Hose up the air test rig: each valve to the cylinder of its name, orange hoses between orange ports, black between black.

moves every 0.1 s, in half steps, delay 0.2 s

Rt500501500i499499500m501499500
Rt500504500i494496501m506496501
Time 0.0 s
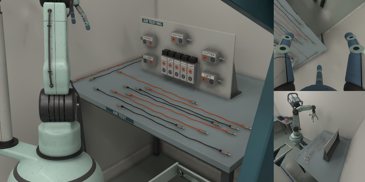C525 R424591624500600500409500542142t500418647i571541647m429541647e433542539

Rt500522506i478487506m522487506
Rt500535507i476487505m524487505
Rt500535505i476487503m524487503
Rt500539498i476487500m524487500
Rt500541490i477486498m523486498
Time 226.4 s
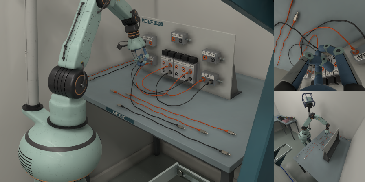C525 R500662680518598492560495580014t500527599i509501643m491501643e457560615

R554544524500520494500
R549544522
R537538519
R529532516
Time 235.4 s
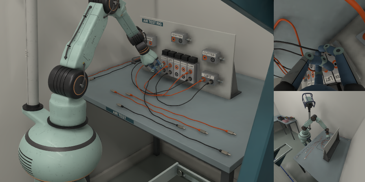C525 R520677689545588516558457569013t500528602i508499642m492499642e463566620

R513500512i487499492m513499492
R516500515i488501494m512501494
R516500515m511503495
R517500517501498499500i490505497m510505497
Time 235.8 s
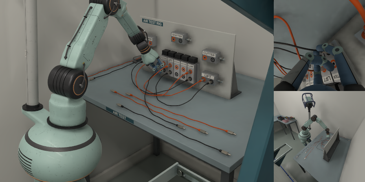C525 R522677691545588516559458569017t500528600i508493639m492493639e464567621

R519500518
R520500519
hold
R515500517t500500503
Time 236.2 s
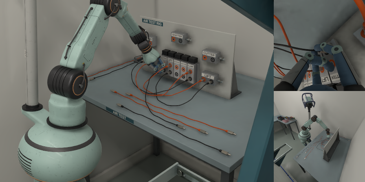C525 R524677692545588516558458570023t500528600i508487636m492487636e465569622

Rt500500502
Rt500500499
hold
R516502515
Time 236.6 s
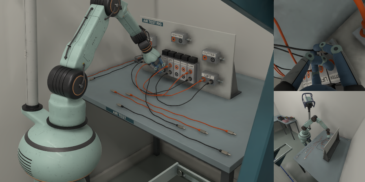C525 R524676692545588516558458570024t500528600i508486635m492486635e465569622

R517504519
R517504519
hold
hold
R519502518
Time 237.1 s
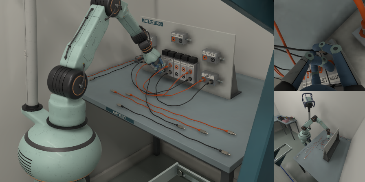C525 R524677693545588516558458570026t500528599i508484635m492484635e465569622

R522502521
hold
R517502517501500499500
hold
R516504515
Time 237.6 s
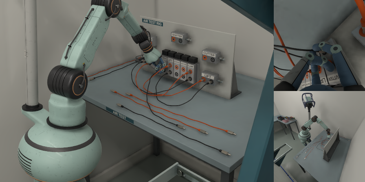C525 R525677694545588516558458570026t500528599i508484635m492484635e465570623

R513504512
R501502501
R488502489
R484504485
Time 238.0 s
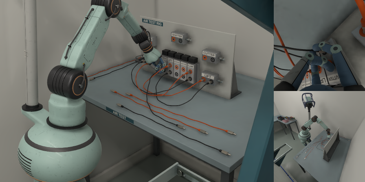C525 R525677693545588516558458569025t500528599i508485635m492485635e465569622

R487502488t500500502i489507497m511506496
R490502490t500500503i488504495m513501494
R491502492i486502494m514498491
R493500493t500500499i491505498m511497494
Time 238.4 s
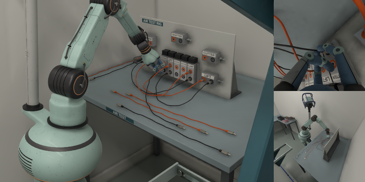C525 R522677690545588517558457569013t500528600i508498641m492498641e463567620

Ri491505497m512495492
Ri491505497
Ri491506497
Ri507504500m495503500
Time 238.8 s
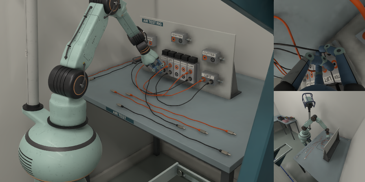C525 R521677690545588517558457569014t500528600i508503642m492502642e463566620

Ri507503499m493503499
Rt500500501i507503499
Rt500500502i508504502m491505502
Rt500500502i503503504m496504504
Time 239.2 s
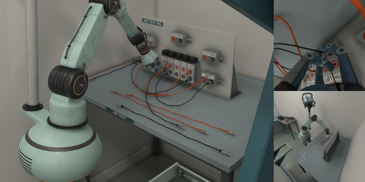C525 R521677689545588517558457569022t500528600i514506641m488505641e463566620

Ri499501503m500502503
Rt500500498i497500502m502500502
Ri498500502m502500502
hold
